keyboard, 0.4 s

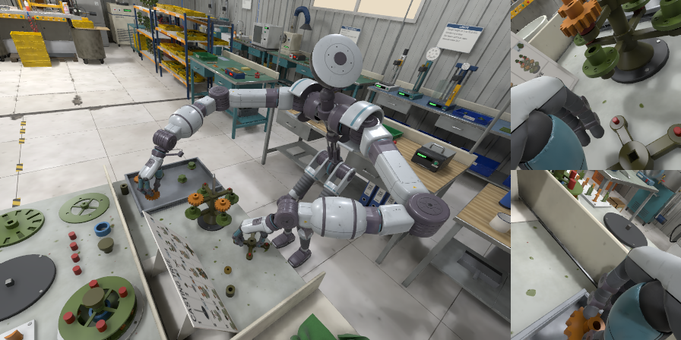R -402 789 874, -2 100 -4, -50 -4 -86, 14, tips 22 41 153, 34 75 155, 9 76 154. L 78 819 640, 0 100 0, 99 0 -12, 51, tips 21 -22 153, 34 -93 155, 9 -94 154. Base. Camera 1643, 7 57 82, 99 -12 0

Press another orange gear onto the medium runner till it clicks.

R> d69 r48 s1 x14
